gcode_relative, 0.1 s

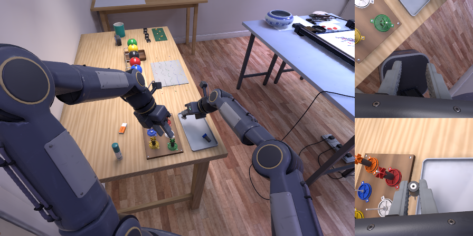R 634 280 84, 14 67 -73, 77 -54 -34, 15. L 414 264 189, 12 -40 -91, -10 -91 39, 36. Camera 45 37 723, 62 30 -73, 44 -90 0

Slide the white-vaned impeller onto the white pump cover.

T1 G91 G1 X-5.6 Y-2.3 Z4.9 A1.2 B4.0 C-0.6 S0.0
T2 G91 G1 X3.1 Y0.9 Z3.8 A-2.2 B-1.2 C2.4 S36.2
